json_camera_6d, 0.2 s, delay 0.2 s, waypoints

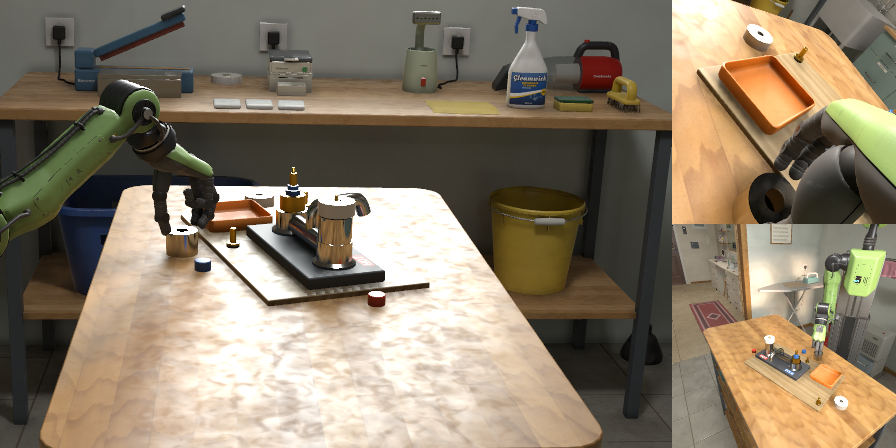R -238 -3 1727, -3 96 29, 69 -19 70, 47, tips 15 17 125, 24 79 125, 6 79 125, -10 40 65. Base. Camera 547, 4 -96 -28
{"arm": {"position": [-0.238, -0.003, 1.727], "rotation": [-0.721, -0.223, 0.656, 0.692, -0.186, 0.697], "gripper": 0.047, "thumb": [0.015, 0.017, 0.125], "index": [0.024, 0.079, 0.125], "middle": [0.006, 0.079, 0.125], "ring": [-0.010, 0.040, 0.065]}, "base": [0.000, 0.000, 0.000]}

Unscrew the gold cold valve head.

{"arm": {"position": [-0.216, -0.046, 1.724], "rotation": [-0.718, -0.223, 0.659, 0.695, -0.182, 0.696], "gripper": 0.043, "thumb": [0.015, 0.018, 0.124], "index": [0.023, 0.077, 0.125], "middle": [0.006, 0.078, 0.125], "ring": [-0.010, 0.040, 0.066]}, "base": [0.000, 0.000, 0.000]}
